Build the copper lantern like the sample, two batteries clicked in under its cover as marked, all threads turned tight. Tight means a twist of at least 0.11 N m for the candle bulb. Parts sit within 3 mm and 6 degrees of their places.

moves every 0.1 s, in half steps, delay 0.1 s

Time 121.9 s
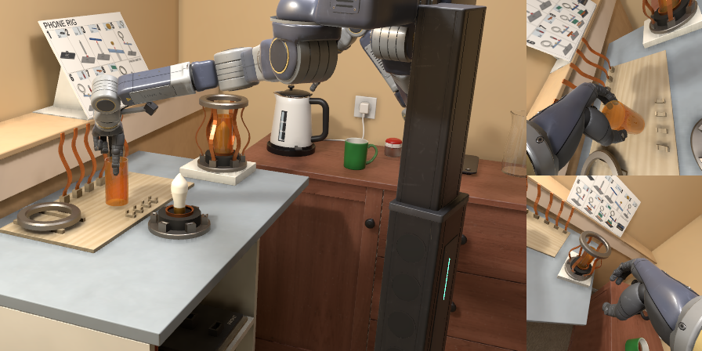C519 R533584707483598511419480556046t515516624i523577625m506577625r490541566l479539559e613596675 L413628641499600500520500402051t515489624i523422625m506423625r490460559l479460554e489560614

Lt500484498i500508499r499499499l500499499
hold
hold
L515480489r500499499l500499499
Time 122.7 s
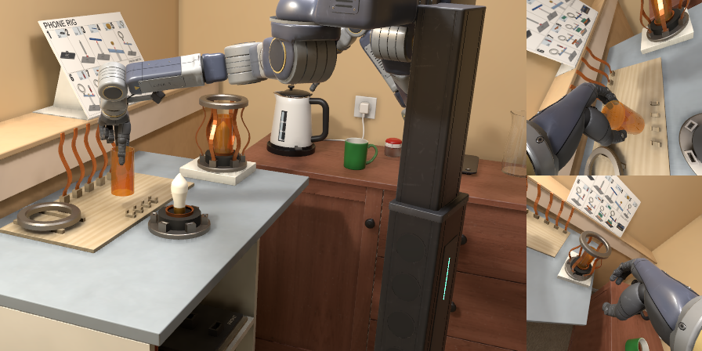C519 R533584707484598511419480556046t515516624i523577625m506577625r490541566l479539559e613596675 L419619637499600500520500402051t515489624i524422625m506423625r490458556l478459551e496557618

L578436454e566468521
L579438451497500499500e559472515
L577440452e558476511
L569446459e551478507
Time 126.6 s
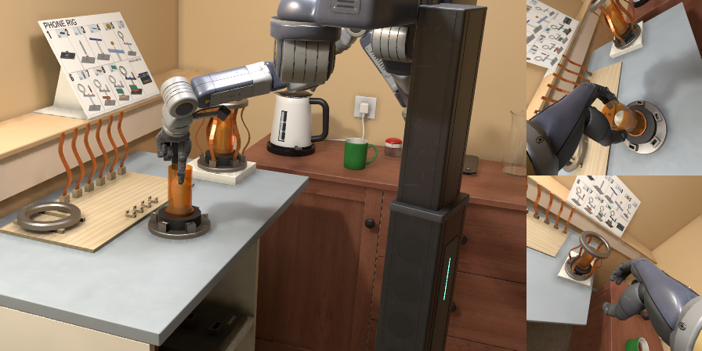C519 R533584707483598511419480556046t515516624i523577625m506577625r490541566l479539559e613596676 L456624617498600499520499402052t515490624i524422625m506423625r490457556l478459551e526560621

L503502497500500500500t500502500i500497500m500497500
Lt500503500i500496499m500496499
L501500497t500506500i500493500m500492500r500501502l500501501
Lt500504500i500494500r500502506l501503503
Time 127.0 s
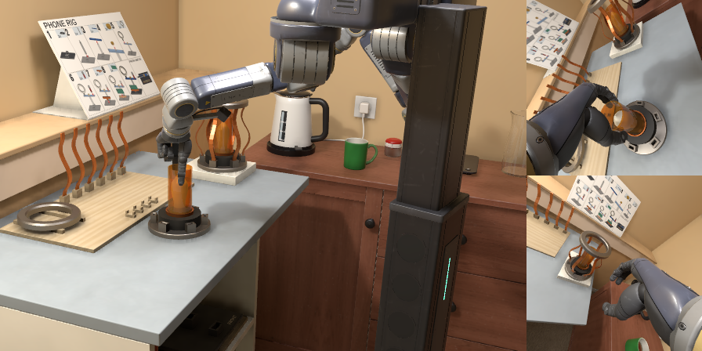C519 R533584707483598511419480556046t515516624i523577625m506577625r490541566l479539559e613596676 L457625617498600499520500402059t515493624i524418625m506419625r490457556l478459551e526561621

Lt500501500m500495500r500501504l501502505
Li500498500r500503504
Lt500498500r500501505l500500502
Ll500500502
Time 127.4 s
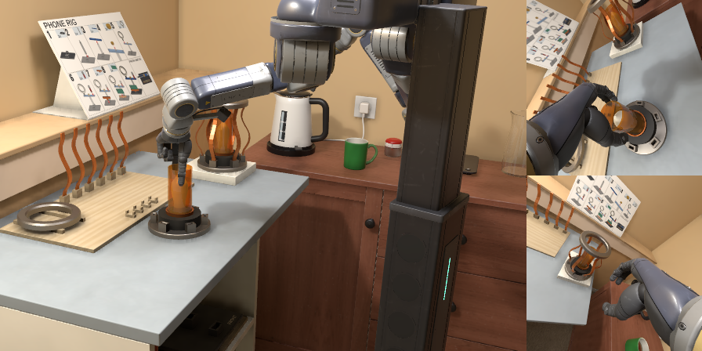C519 R533584707483598511419480556046t515516624i523577625m506577625r490541566l479539559e613596676 L457625617498600499520500402067t515495624i524413625m506413625r490460561l479461556e526561621

Lr500499504
Ll501500502
hold
Ll500500502
L501492497
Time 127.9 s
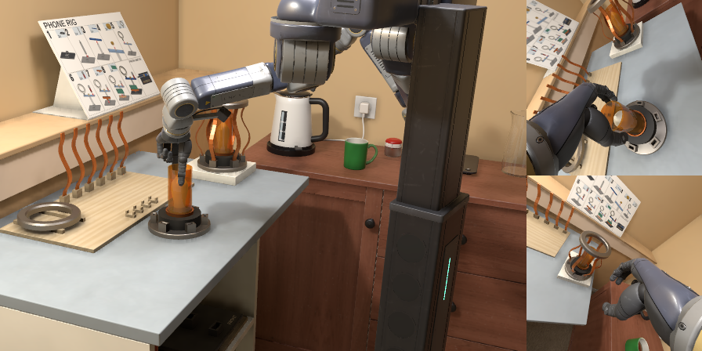C519 R533584707483598511419480556046t515516624i523577625m506577625r490541566l479539559e613596676 L457625617498600499520500402066t515494624i524413625m506413625r490460566l479461558e526561621

L501478497
L501466497e497476505
L499460498e497476505
L499462496e499482504
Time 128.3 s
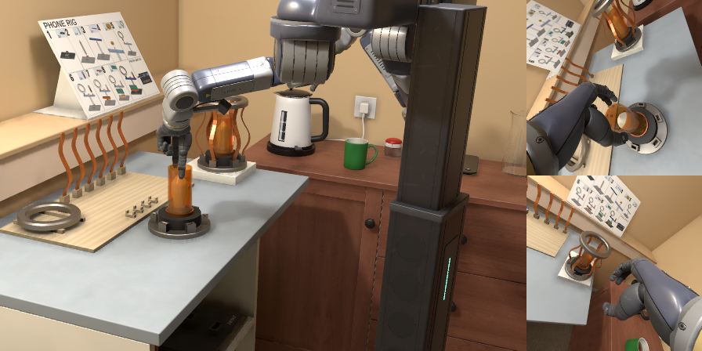C519 R533584707483598511419480556046t515516624i523577625m506577625r490541566l479539559e613596676 L457620617498600499520500402066t515494624i524413625m506413625r490460566l478461559e526558622

L501468496499500498500
L501480496
hold
L501498497
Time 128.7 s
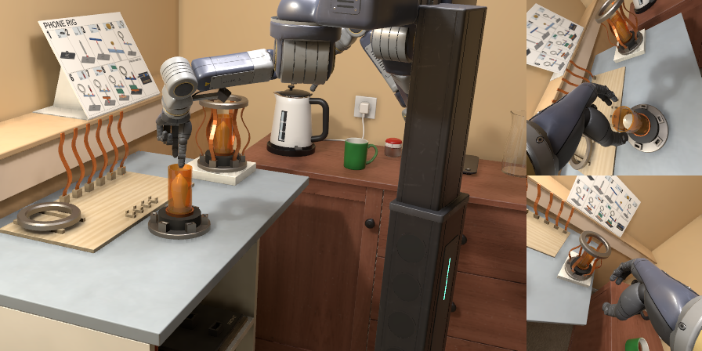C519 R533584707483598511419480556046t515516624i523577625m506577625r490541566l479539559e613596676 L457614617498600499520499402066t515494624i524413625m506413625r490460566l478461559e526555622

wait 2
Li499499500m500501500
Lt500504501i497494501m499511498
Lt500511500i495488500m499534480
Lt500516499i493485499m499539462
Lt500514498i494488498m500529458
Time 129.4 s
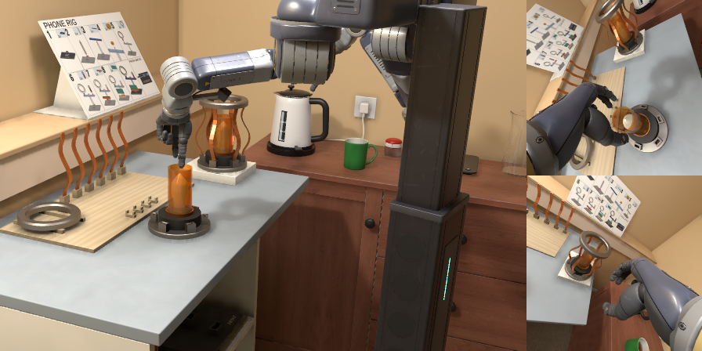C519 R533584707483598511419480556046t515516624i523577625m506577625r490541566l479539559e613596676 L457614617498600499520499402066t515498625i521406626m506428620r490460566l478461559e526555622

Li498494498m500509472
Li498498499m501503486
Lm501501494
Li499497499
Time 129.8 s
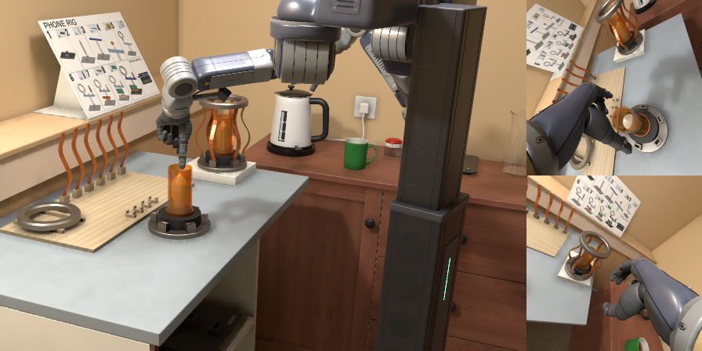C519 R533584707483598511419480556046t515516624i523577625m506577625r490541566l479539559e613596676 L457614617498600499520499402071t515512623i516397625m505455577r490460566l478461559e526555622

L486496502500494500500t500492502i499509501
L464492512501484502500t500488501i500512501
L438488522503472501500t500487501i500512501e476484504
L415484530504462499500t500489500i500511500e461478504
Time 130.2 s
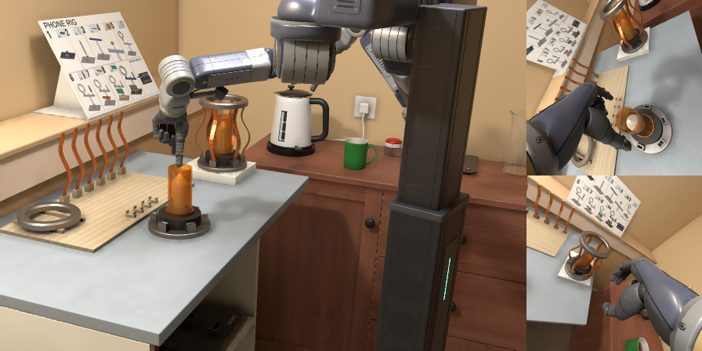C519 R533584707483598511419480556046t515516624i523577625m506577625r490541566l479539559e613596676 L453613618498600499525499403059t515505625i515405626m506457575r490460566l478461559e525554623

L402484536503456501500t500489500i500511500e461480502
L397484538503454501500t500488500i500510500e460486500
L397482538503452501500t500489500i500511500e460490498
L398480535503450501500t500490500i500512500e457486497
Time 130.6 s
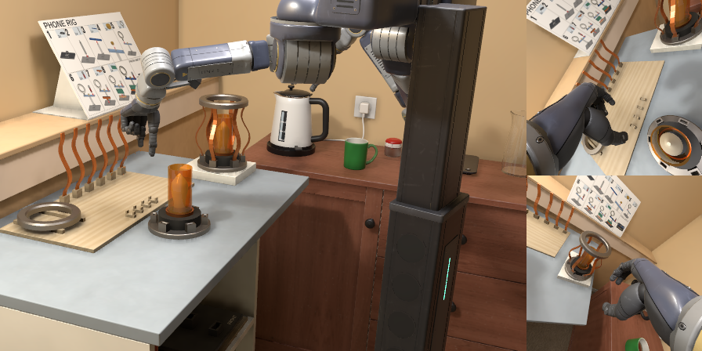C519 R533584707483598511419480556046t515516624i523577625m506577625r490541566l479539559e613596676 L432610626499600500554501416038t515491625i515418626m506457575r490460566l478461559e516550623

L398480535503452503500t500491500i500511500e452490494
L395480534503458503500t500491500e442500489
L392484531503462503500t500498499i500506499e434502484
L393488526502466506500t501485496i502517495m500500498r500500498l501499498e426506478
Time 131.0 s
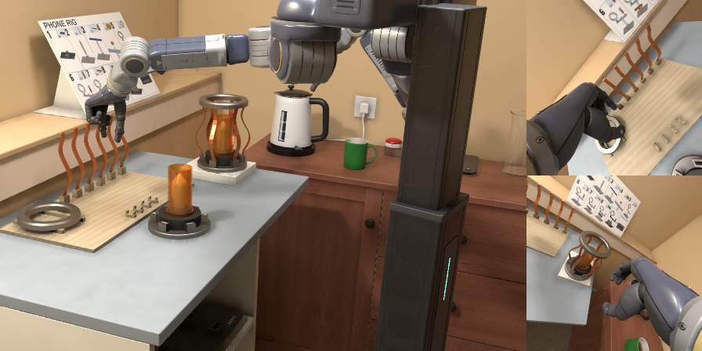C519 R533584707483598511419480556046t515516624i523577625m506577625r490541566l479539559e613596676 L409606634499600501580502440020t515479625i515431626m506457575r490460566l478461559e504548621

L399488524502472506500t500499500i500501500m500499500r499500500l501500500
L411488523503476503500t501490498i501508498m500500498r500500499l500500499
L432492516503482503500t500503502i499491502m500500501r500500501l500500501
L456494508501488504500t500502501l500500501
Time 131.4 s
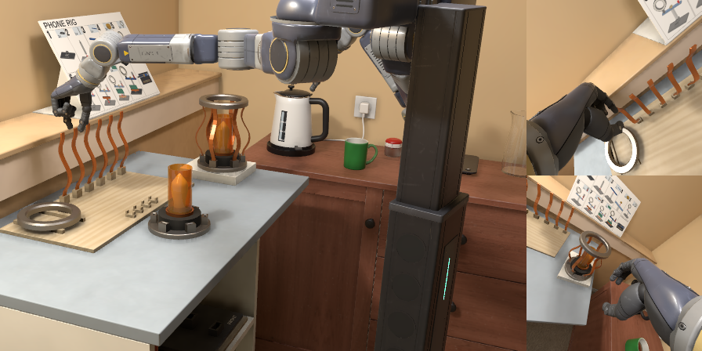C519 R533584707483598511419480556046t515516624i523577625m506577625r490541566l479539559e613596675 L386603640496600502591504459010t515472623i516438624m507456574r490460566l479461559e487550615

L478496503501492502500
L494498500
hold
hold
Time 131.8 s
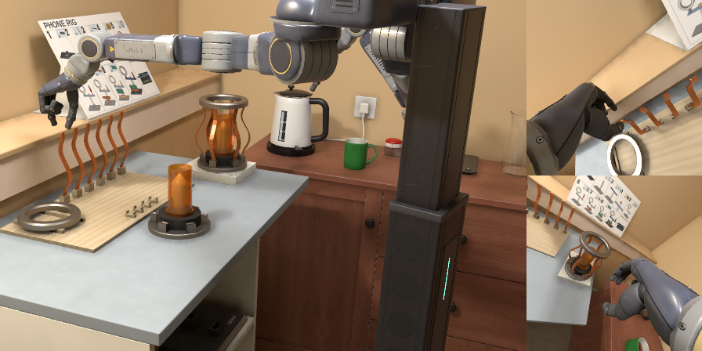C519 R533584707483598511419480556046t515516624i523577625m506577625r490541566l479539559e613596675 L379603642495600502594505465014t515474624i515433625m507457574r490460566l479461560e481551611

hold
hold
L500514494503500501500t500495500i500504500
L499530492
L500534494501502502500t500495500i500504500
